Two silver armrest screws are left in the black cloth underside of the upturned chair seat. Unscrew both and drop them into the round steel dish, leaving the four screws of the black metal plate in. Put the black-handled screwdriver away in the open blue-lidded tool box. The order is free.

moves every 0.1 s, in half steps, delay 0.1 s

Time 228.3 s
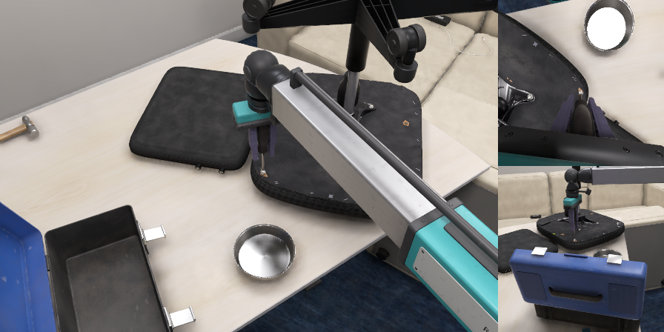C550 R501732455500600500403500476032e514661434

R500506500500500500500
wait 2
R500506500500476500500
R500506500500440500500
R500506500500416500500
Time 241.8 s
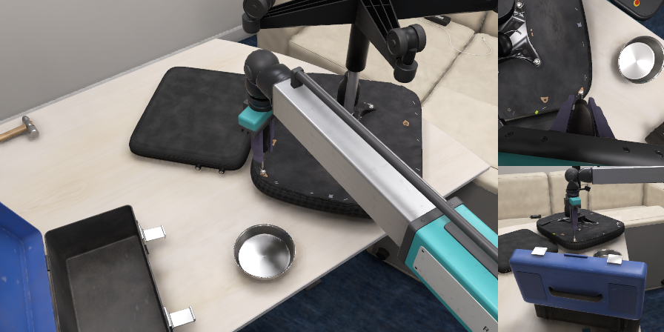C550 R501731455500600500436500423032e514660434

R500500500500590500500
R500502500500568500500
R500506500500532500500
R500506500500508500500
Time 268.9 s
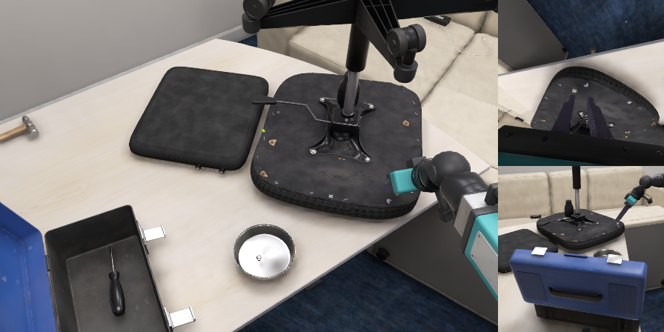C550 R582739435490585552402500482028e593675373

R515500505
R504500501
hold
hold
R500506502
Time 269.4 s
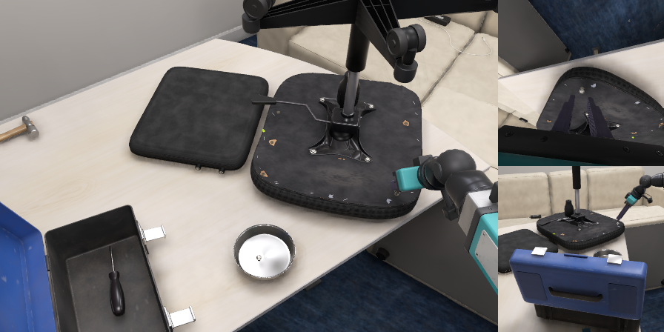C550 R586739436491585553401500483028e596675375

R499512504
R498522508
R498532510500500500497
R498534510
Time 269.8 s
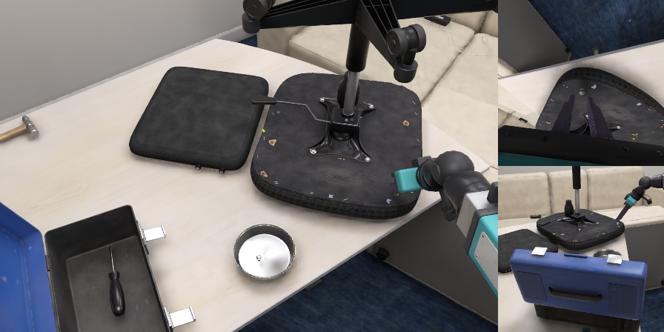C550 R585740436491585553401500483028e595677375

R498528508
R499520506
R499512504
hold
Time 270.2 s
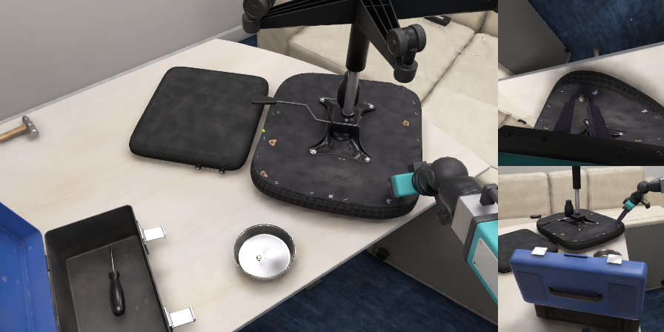C550 R585747438491585553401500483025e595682377

hold
R500500500500500500495
hold
R500500500500500500495
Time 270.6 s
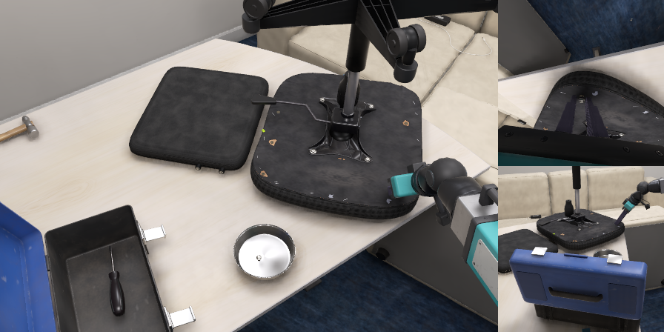C550 R585748438491585553401500483020e595683378

hold
R500500500500500500495
hold
R500500500500500500496
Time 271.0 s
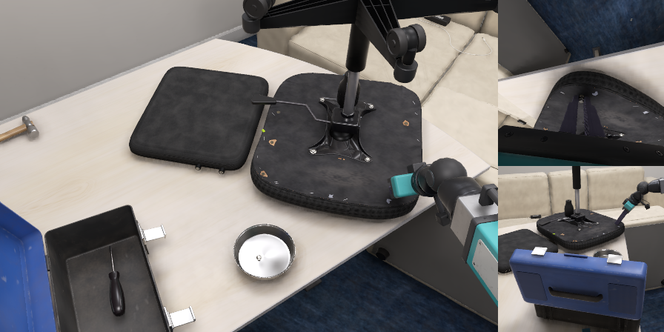C550 R585748438491585553401500483013e595683378

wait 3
R500496500
R498490500
R495482497
R487478495500498500500
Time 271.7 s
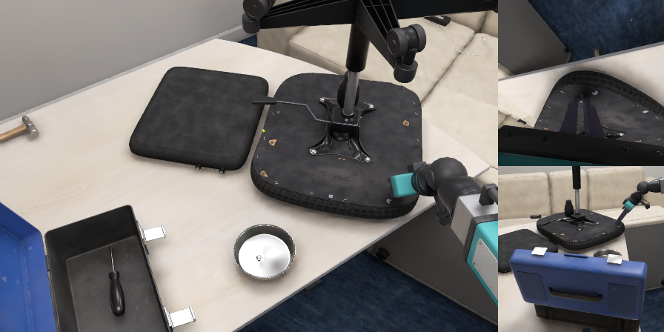C550 R585747438491585553401500483012e595682378

R470474488500494500500
R451474482500492500500
R428476471498488500500
R409482465498484502500
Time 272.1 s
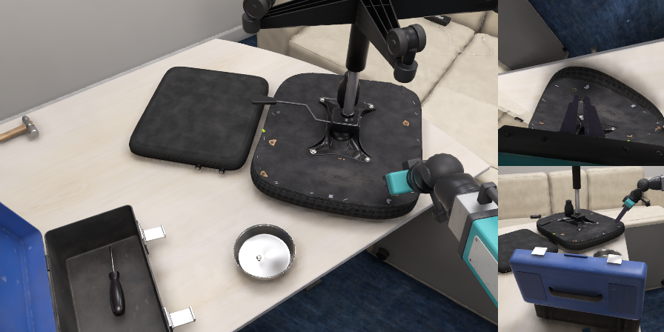C550 R579742436490585552402501480012e591678375

R394490458498480502500
R387496454500478500500
R383500453500478500500
R383502453500478502500
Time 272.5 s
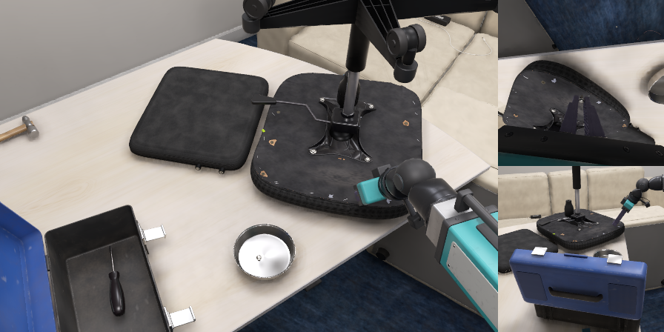C550 R558739427483585550405501467012e577675369

R383508453500478502500
R383512453500480502500
R385516454500480502500
R389522456500480502500
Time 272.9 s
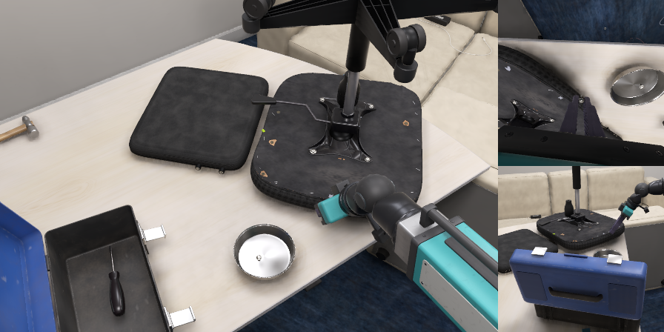C550 R533741417476585547411501454012e561676363

R398530460500480502500
R409538465502482502500
R428548471502486502500
R448552477500490502500
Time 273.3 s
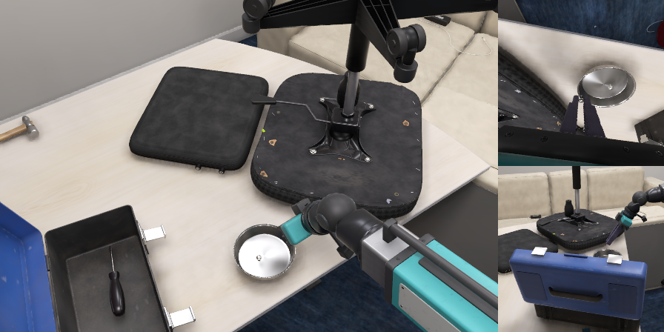C550 R512747409469585544419501442012e547682358

R468548487500494502500
R483542492
R493530496
R496518499
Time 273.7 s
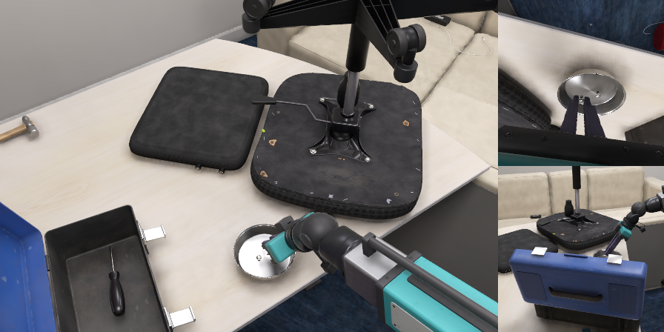C550 R504757405467584542421500438012e542691357

R498508500500498500500
hold
hold
R502500500500500500516
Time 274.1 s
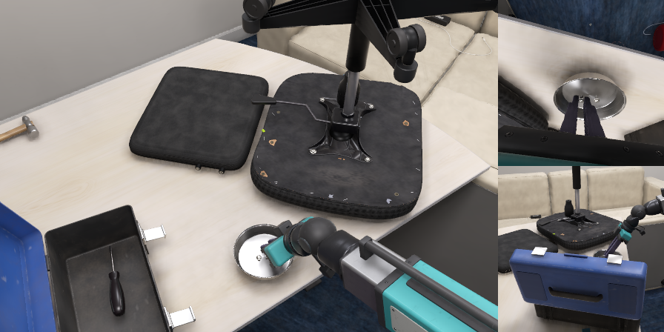C550 R503760405466584542422500437012e541693357

hold
hold
hold
hold
hold
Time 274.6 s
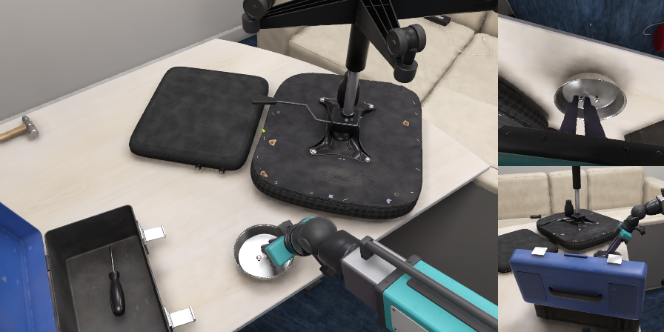C550 R503760405466584542422500437023e542693357

hold
hold
R500492500
R500480500
R500464500500500500503
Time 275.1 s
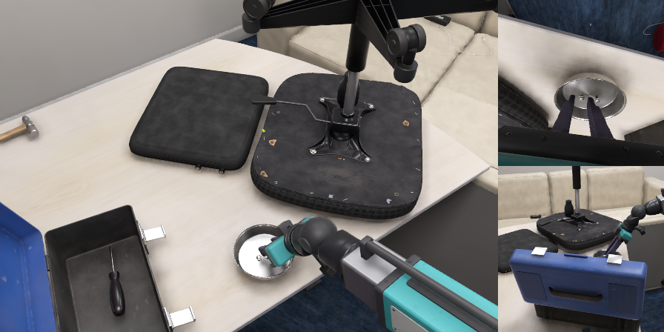C550 R503759405466584542422500437028e542693357

R500450500500500500509
R500432500
R500418500500500500519
R500410500
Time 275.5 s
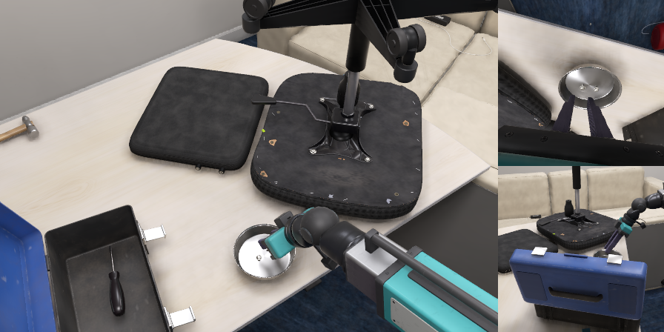C550 R503749405466584542422500437034e542684357

R500412500500500500509
R498426502
R498442502500500500504
R500460500
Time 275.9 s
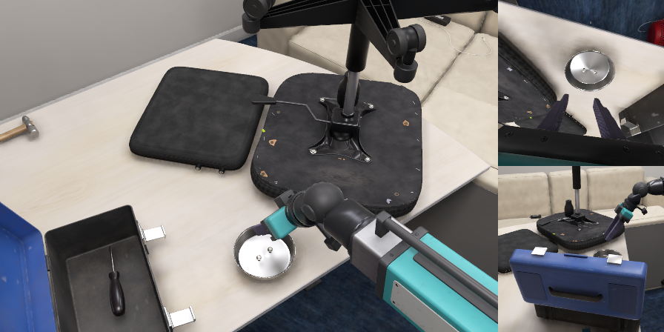C550 R503731405466584542422500437056e542669356

R500474500
R500486500
hold
hold
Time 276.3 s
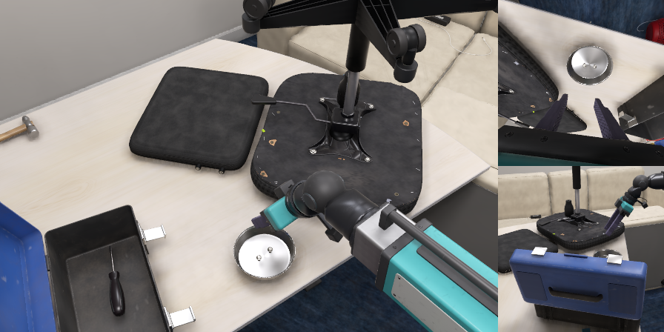C550 R503725405466584542422500437060e542664356

hold
hold
hold
hold
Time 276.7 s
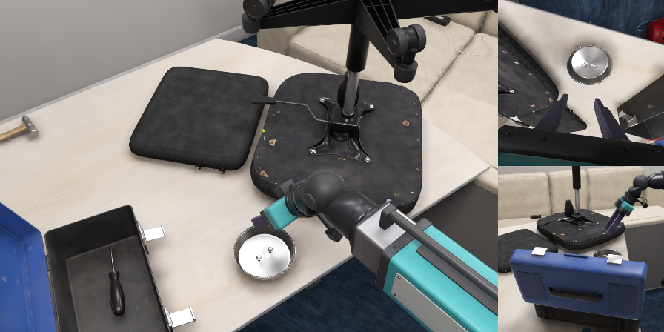C550 R503725405466584542422500437060e542664356

hold
hold
hold
hold
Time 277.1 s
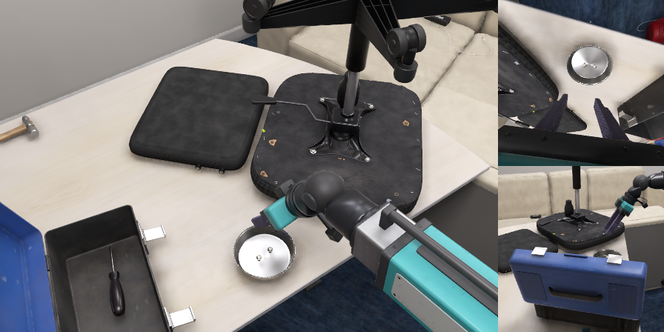C550 R503725405466584542422500437060e542664356

done
